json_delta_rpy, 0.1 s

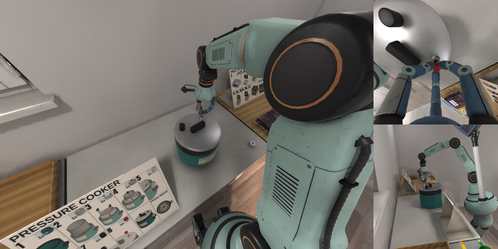R 475 23 1083, -1 1 -100, 65 -76 -1, 13, tips 0 -12 147, 13 9 147, -14 8 146. Base. Camera 49 194 1511, 63 -14 -76, -21 -98 0

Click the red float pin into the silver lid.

{"arm": {"position": {"x": -0.1, "y": -0.5, "z": -3.1}, "grip": 0.00}}
